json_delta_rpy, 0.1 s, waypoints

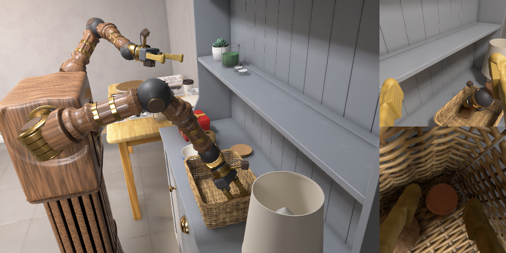R 597 -297 48, 42 -39 -82, -68 -73 1, 51. L 458 46 481, 69 -72 -7, -70 -69 21, 100. Camera 294 -1022 736, 17 88 -45, 97 -23 -8

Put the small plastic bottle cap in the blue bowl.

{"right": {"position": {"x": 2.9, "y": -2.0, "z": -13.0}, "rotation": {"roll": 0.1, "pitch": -0.4, "yaw": -0.2}}, "left": {"position": {"x": -0.2, "y": 0.4, "z": -0.3}, "rotation": {"roll": -0.1, "pitch": -0.1, "yaw": 0.0}}}
